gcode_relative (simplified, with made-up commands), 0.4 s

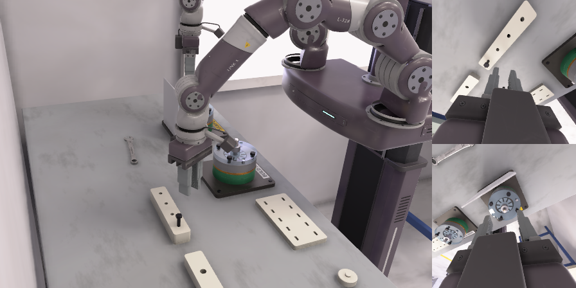R 348 -379 1053, 0 0 -100, -33 -94 0, 56. L 524 86 960, -1 -1 -100, -86 -50 1, 24. Base. Camera 844 872 1527, -38 -79 -47, -91 41 6

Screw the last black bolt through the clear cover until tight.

T2 G91 G1 X30.4 Y23.9 Z-22.7 A0.1 B-0.2 C25.5 S23.8
